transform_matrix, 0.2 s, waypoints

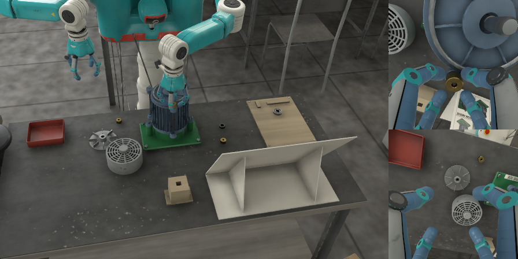R 422 -262 301, -1 0 -100, 51 86 0, 66, tips 0 -40 123, 39 0 123, 0 40 123, -40 0 123. L 539 18 222, 0 -1 -100, -95 32 0, 30, tips 0 22 123, 22 0 123, 0 -22 123, -22 0 123. Base. Camera 1606 -150 1118, -71 16 -69, 19 98 4
right matrix: -0.862 0.506 -0.006 0.422 0.506 0.862 0.000 -0.262 0.006 -0.003 -1.000 0.301; gripper: 0.066; thumb: 0.000 -0.040 0.123; index: 0.039 0.000 0.123; middle: 0.000 0.040 0.123; ring: -0.040 0.000 0.123
left matrix: -0.322 -0.947 -0.005 0.539 -0.947 0.322 -0.008 0.018 0.009 0.002 -1.000 0.222; gripper: 0.030; thumb: 0.000 0.022 0.123; index: 0.022 0.000 0.123; middle: 0.000 -0.022 0.123; ring: -0.022 0.000 0.123
base: 0.000 0.000 0.000

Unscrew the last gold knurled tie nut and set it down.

right matrix: -0.862 0.506 -0.006 0.421 0.506 0.862 0.000 -0.262 0.005 -0.003 -1.000 0.301; index: 0.040 0.000 0.123
left matrix: -0.647 -0.762 0.000 0.539 -0.762 0.647 -0.001 0.018 0.001 0.000 -1.000 0.221; gripper: 0.025; thumb: 0.000 0.019 0.123; index: 0.019 0.000 0.123; middle: 0.000 -0.018 0.123; ring: -0.017 0.000 0.123
